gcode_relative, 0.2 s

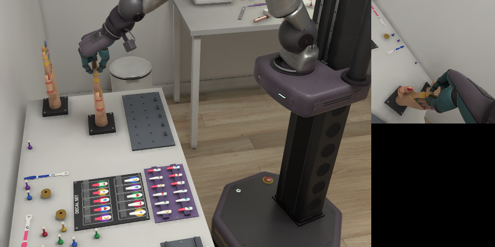R 642 -185 990, -6 -34 -94, 99 -17 0, 4, tips 15 33 125, 16 60 126, 6 45 63, -10 43 56, -22 42 51. Base. Camera 922 966 1629, -37 -72 -58, -90 44 1

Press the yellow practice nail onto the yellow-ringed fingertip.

G91 G1 X0.0 Y0.0 Z0.0 A0.0 B0.0 C0.0 S9.9
M100 (thumb) -0.1 -5.2 -0.1
M100 (index) -0.9 5.5 -0.2
M100 (middle) 0.0 0.0 1.1
